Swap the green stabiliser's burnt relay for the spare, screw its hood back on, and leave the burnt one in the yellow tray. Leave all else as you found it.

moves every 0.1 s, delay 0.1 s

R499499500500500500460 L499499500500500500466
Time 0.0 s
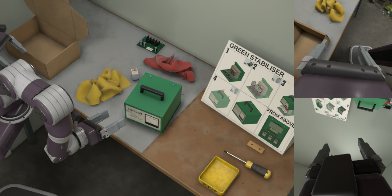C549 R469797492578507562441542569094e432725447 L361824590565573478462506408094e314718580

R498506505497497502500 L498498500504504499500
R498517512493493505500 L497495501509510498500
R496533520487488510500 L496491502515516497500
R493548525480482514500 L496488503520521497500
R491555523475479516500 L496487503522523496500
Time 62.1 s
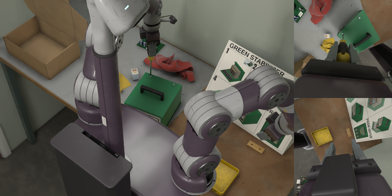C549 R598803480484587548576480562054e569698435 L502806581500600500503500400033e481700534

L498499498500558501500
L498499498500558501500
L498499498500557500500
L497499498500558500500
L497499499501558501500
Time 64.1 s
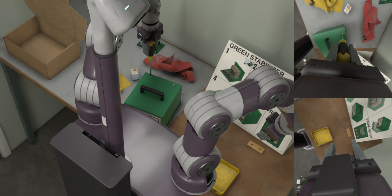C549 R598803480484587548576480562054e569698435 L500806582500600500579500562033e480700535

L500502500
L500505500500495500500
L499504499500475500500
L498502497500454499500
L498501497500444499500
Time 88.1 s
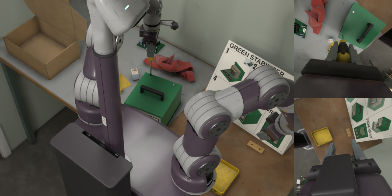C549 R598803480484587548576480562054e569698435 L502806581499600500490500401033e481700535

L499499500500442499500
L499499500500446499500
L499499500500466499500
hold
hold
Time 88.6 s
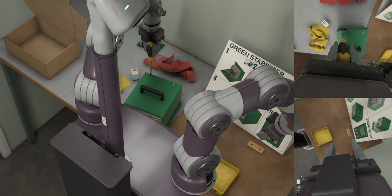C549 R598803480484587548576480562054e569698435 L502806582500600500576500435033e481700535

L500499499500500500500
hold
hold
L499489499500498500500
L499478499500496500500
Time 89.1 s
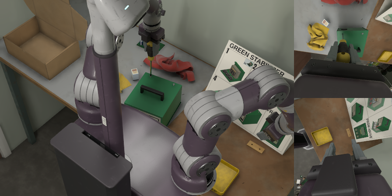C549 R598803480484587548576480562054e569698435 L502806582500600500576500436033e481701535

L498471497500495500500
L495469493500495500500
L486473483
L476479472499501500500
L472484467499504500500
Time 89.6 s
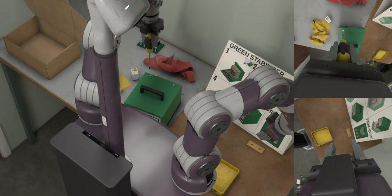C549 R598803480484587548576480562054e569698435 L499793578500600501581501442033e477691528

L471489466499505500500
L476492471499504501500
L483495480499503501500
L492497490
L497499496
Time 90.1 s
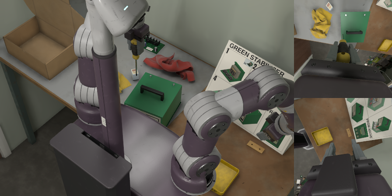C549 R598803480484587548576480562054e569698435 L486787563500600500577500436033e469681516

hold
L499499499
hold
B500504500
B499512500
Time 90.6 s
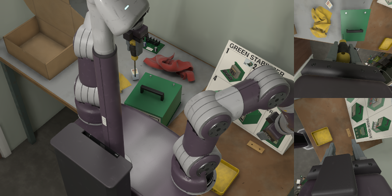C549 R598803480484587548576480562054e569698435 L485787562500600500577500436033e469680516

B498520500
B498528500
B498536500
B497543500
B497549500
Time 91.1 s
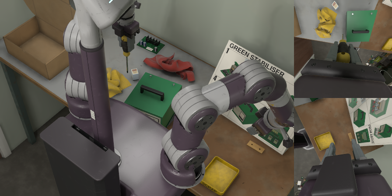C549 R588803487484586548576480562054e558698443 L476787569500600500577500436033e459680523

B496555500
B496559500
B496564501
B495567501
B495568500
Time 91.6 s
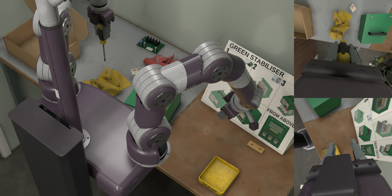C549 R563803505484586548576480562054e534698461 L451787588500600500577500436033e434680541

B495570500
B495569500
L500499499 B495568500
B496566501
B496563501
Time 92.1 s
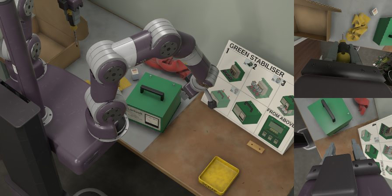C549 R535803526484587548576480562054e503698483 L422787608500600500577500436033e403680564

B496559500
B496554500
B497548500
B497542500
B498535500
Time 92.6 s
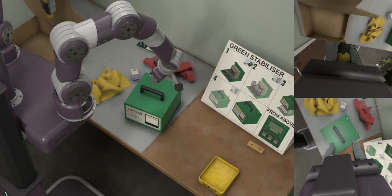C549 R506803547484587547576480562054e477698502 L393787629500600500577500436033e377680582

B498527500
R501500498 B499519500
B499511500
hold
hold
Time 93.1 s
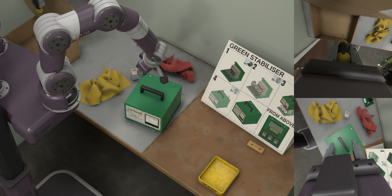C549 R495803555484587547576480562054e467698510 L382787637500600500577500436033e366680590

hold
hold
hold
R497503500494498498500 L500503498500508497500
R496508500487496497500 L503506494500516494500
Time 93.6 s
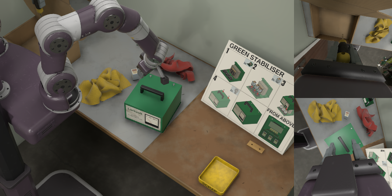C549 R496803555484587548576480562054e466698510 L383787637500600500577500436033e366680590

R496513500481494495500 L505509491501523492500
R496515500478492493500 L507510490502527490500
R497515501479492490500 L507511490503529489500
R497514501481493488500 L507511490504529488500
R496514502483493487500 L506511489505530488500
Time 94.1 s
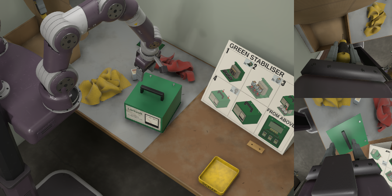C549 R494810555489598518567495574054e466698522 L386792633514599499547493412033e364682591

R497513502484492486500 L506511489506529488500
R498513502485492485500 L507511488507529488500
R499513503487493483500 L507511489509528488500
R499512503489493481500 L508511489511528488500
R500511503491492480500 L507510489511527488500
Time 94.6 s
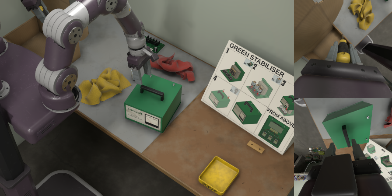C549 R493818556514598487556504583054e460704536 L390799628535594496492499400033e361688591

R500508502493493483500 L505508491509521490500
R500505502496495487500 L504506493507515493500
R500502501498498493500 L502502495504508496500
hold
hold
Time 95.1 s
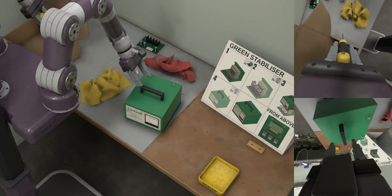C549 R493823559544587477546500589054e452712541 L393804624550586495456520413033e359694591

hold
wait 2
R500500498
R500500497
hold
hold
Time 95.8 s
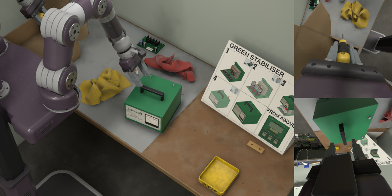C549 R494823558544587477547500589054e452712541 L393804623550586495456520413033e359694591

hold
R506509497
R512519496500499499500
R514524494
R513523493
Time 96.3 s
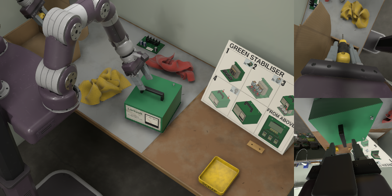C549 R497828557545586477546500589054e454716542 L393804623550586495456520413033e359694591

R510518494
R506512495
R503506496
hold
hold
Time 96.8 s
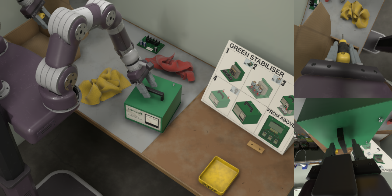C549 R501836555545586477546500589054e458724542 L393804623550586495456520413033e359694591

hold
hold
R500499500
hold
R500499500
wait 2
R500499499
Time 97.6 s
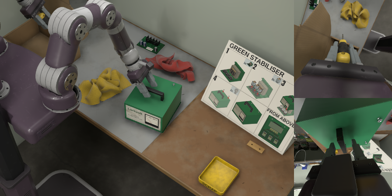C549 R501836555545586477546500589054e458724542 L393804623550586495456520413033e359694591

R500499499500500500460
R500499499500500500460
R500499499500500500461
hold
hold
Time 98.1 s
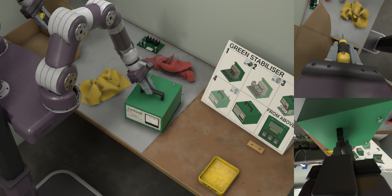C549 R501836555545586477546500589016e458724542 L393804623550586495456520413033e359694591

hold
R500496499
R500492499
R500489499
R499490499
R499493500
hold
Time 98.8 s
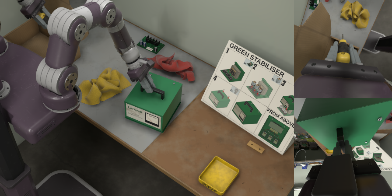C549 R501833555544587477546500589016e458721542 L393804623550586495456520413033e359694591

hold
hold
R499485498
R499471498
R499461499
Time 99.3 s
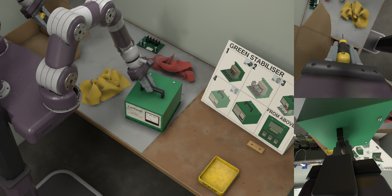C549 R501831555544587477546500589016e457719541 L393804624550586495456520413033e359694591

R499459499
R499455500
R500455499
R507455494
R516455487
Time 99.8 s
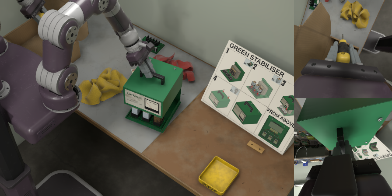C549 R501809555544587477546500589016e453702535 L393804623550586495456520413033e359694591

R525459480
R532466474e506485478
R538476470e511492481
R541486468e517498484
R541496469e521504488
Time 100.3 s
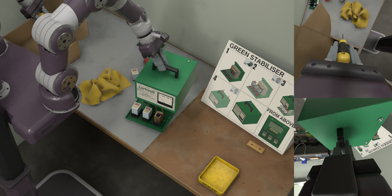C549 R515791544544587477546500589016e456691523 L393803623550586495456520413033e359694591

R540505469e524509490
R535517472499501499500e526517494
R530527476
R523536480
R518542484
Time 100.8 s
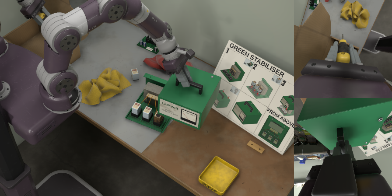C549 R536799529544587476546501589016e469698518 L393804623550586495456520413033e359694591

R514545487
R511546490
R506543494
R501539497
R498531499
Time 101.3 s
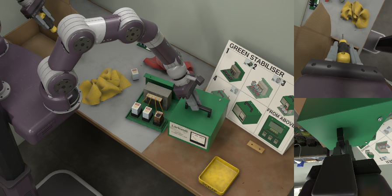C549 R544822522544586476547501588016e481719518 L394803623550586495456520413033e359694591

R497522500
R498513500
R498507500
R498502500
hold
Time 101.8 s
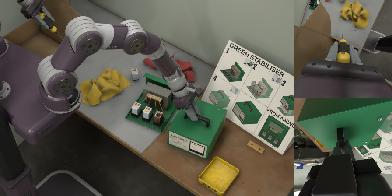C549 R544838522544587476546501589016e483730519 L393803623550586495456520413033e359694591

hold
hold
hold
hold
R499499500500500499538
hold
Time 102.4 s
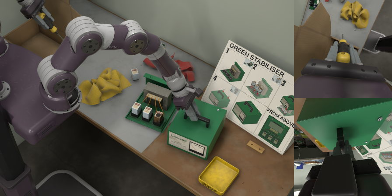C549 R544838522544586476546501589016e483730519 L393803623550586495456520413033e359694591

hold
R499500499
hold
hold
hold
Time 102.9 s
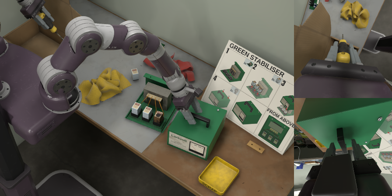C549 R544838522545586476546500589054e483731519 L393804623550586495456520413033e359694591

hold
hold
hold
R498498499
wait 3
R492488503
R483477508
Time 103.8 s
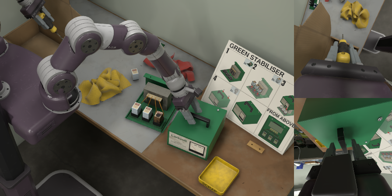C549 R544838522545586476546500589054e483730519 L393804623550586495456520413033e359694591

R471472513
R461473517
R455482520500500501500
R451493521
R452506521
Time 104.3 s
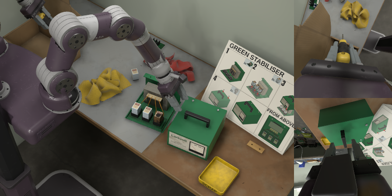C549 R528826530545586477546500589054e471717523 L393804623550586495456520413033e359694591

R456518519501500501500
R462531516
R471539512
R478537508
R484527505
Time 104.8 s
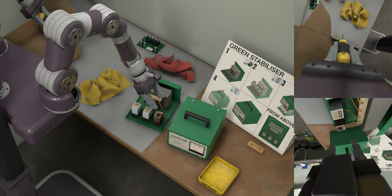C549 R506837540545586477546500589054e461725532 L393804623550586495456520413033e359694591

R492514503
R497504500e497506498 Le500500501
hold
hold
R505510497
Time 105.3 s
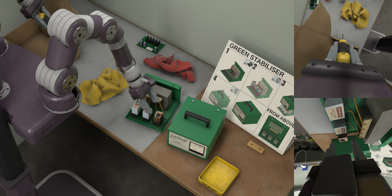C549 R502845542545586477546500589054e459731534 L393804623550586495456520413033e359694591

R511520495500499501500
R513524493
R512522493500500500500
R509518494
R506512495
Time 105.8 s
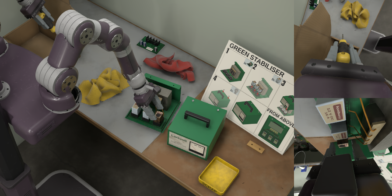C549 R508855539544587477546501589054e464741533 L393804624550586495456520413033e359694591

hold
R500501499
hold
hold
hold
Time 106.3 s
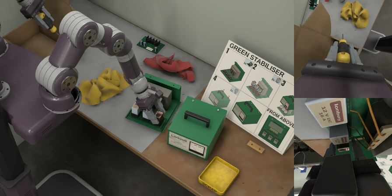C549 R509858538544587477546500589054e465744533 L393804623550586495456520413033e359694591

hold
R500499499500500500460
R500499499500500500460
R499499499500500500461
hold
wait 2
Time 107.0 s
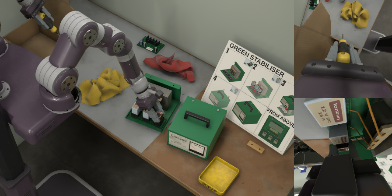C549 R509858538544587477546500589034e465744533 L393804623550586495456520413033e359694591

R499494499
R499489499
R499480499 L499499499
R499472499
R499466499
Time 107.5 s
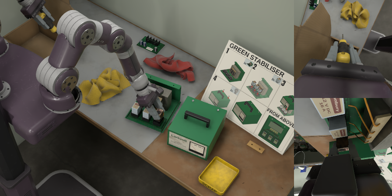C549 R509853538544587477545500589034e465740532 L393804623550586495456520413033e359694591

R501460498501503500500
R505465493506512501500
R509473488512522502500
R510481486514527503500
R510485485513529504500
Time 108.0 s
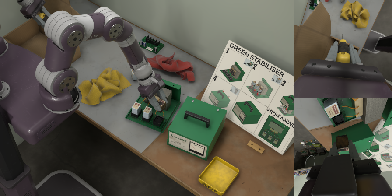C549 R512835535538590479564490576034e464723527 L393804624550586494456520413033e359694591

R510487485512529504500
R510488485512530504500
R510488485511530504500
R510488485509530504500
R510488485508530504500
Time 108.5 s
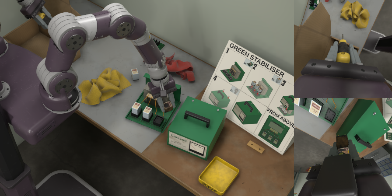C549 R517829527521597484595484526034e473714520 L393804623550586495456520413033e359694591

R510489485508531504500
R510491485507531504500
R510492485506532503500
R511493485506531501500
R511494485505531500500
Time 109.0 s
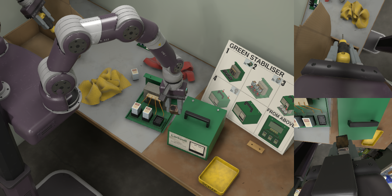C549 R523824520506599490593491466034e480710513 L393804623550586495456520413033e359694591

R511496485505532500500
R511498486505532500500
R512499485505532500500
R512499485505531499500
R512499485505531499500
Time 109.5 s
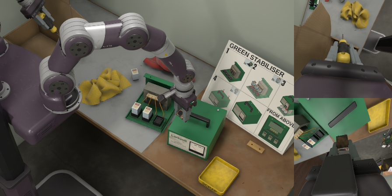C549 R530823512502600497556497417034e485712505 L393804623550586495456520413033e359694591

R511499485504532500500
R511498485504532501500
R511498486505531502500
R512499486505532502500
R512499485504532502500
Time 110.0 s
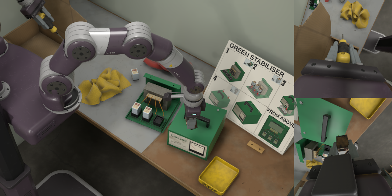C549 R536823505500600504504504400034e489714498 L393804623550586495456520413033e359694591

R511499485504532503500
R511499486504531503500
R512500486504531502500e504511488 Le500500501
R512502485504532502500
R511505485505532502500
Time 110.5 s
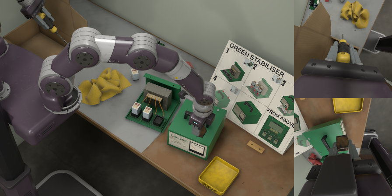C549 R544824496500599512440510420034e492719491 L394804623550586495456520413033e359694591

R513506486505531501500
R513509486506531501500
R512512486507531500500
R513514486507531499500
R513516486508531499500
